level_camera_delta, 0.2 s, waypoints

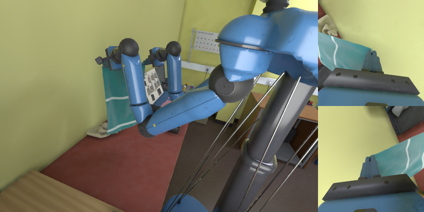R -47 205 953, -59 50 64, 33 87 -37, 3. L -232 205 784, -58 50 65, -33 -87 37, 3. Base. Camera 704, 6 45 89, 99 -14 0

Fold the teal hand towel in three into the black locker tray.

R501500500500500500497 L501500500500500500497 B501503442
